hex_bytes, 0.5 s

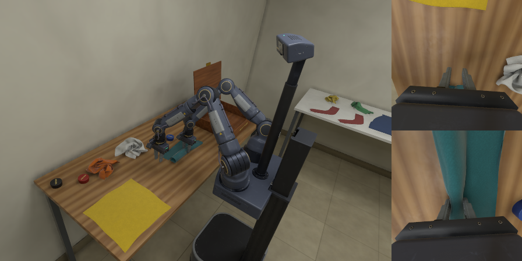R 42 989 1257, 1 100 0, -82 0 58, 30. L -120 914 1058, 0 100 0, -82 0 58, 26. Base. Camera 1006, 6 55 83, 99 -11 0

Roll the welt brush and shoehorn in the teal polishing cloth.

7F27A86546988187FFC45800800800800800800C37800800800
